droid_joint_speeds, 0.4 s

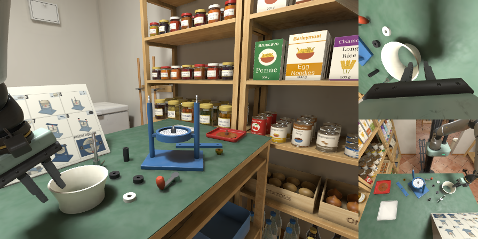R joints -33 51 -23 84 -2 52 14, 616 121 61, 3 -33 -94, -9 94 -34, 28. Torso joints 579. Base. Camera 166 212 292, 65 -73 -22, -75 -66 -2

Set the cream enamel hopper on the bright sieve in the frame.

[0.02, 0.03, 0.01, 0.01, 0.00, -0.05, 0.00, 0.75, 0.000, 0.000, 0.000, 0.000]
